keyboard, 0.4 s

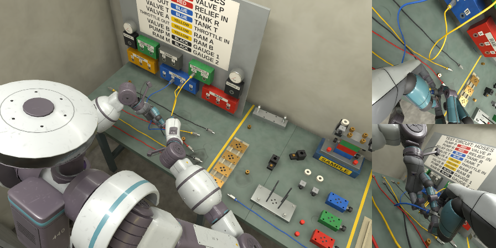R -44 1143 810, 4 84 53, 6 -54 84, 2, tips 25 41 132, 27 71 135, 9 55 78. L -71 1135 813, 72 34 -61, 0 -87 -49, 15, tips 21 -33 153, 23 -83 155, 8 -54 93. Base. Camera 2067, 1 80 59, 100 -2 0

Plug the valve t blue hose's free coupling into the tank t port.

R> x2 L> d3 f2 s3 x1
